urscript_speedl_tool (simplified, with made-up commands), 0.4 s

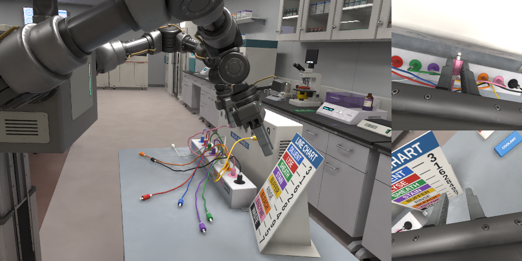R 186 227 725, 45 88 -13, -26 0 -96, 32. L 163 296 1252, 30 95 8, 25 0 -97, 15. Base. Camera 519, 1 25 97, 100 -5 0

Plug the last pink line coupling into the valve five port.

right: speedl(in_tool([0.000, 0.000, 0.000, 0.00, 0.00, 0.00]), a=5)
right: rq_move(180)
left: speedl(in_tool([0.058, -0.002, 0.020, -0.02, 0.03, -0.02]), a=5)
left: rq_move(254)
set_base([0.000, 0.000, 0.000])
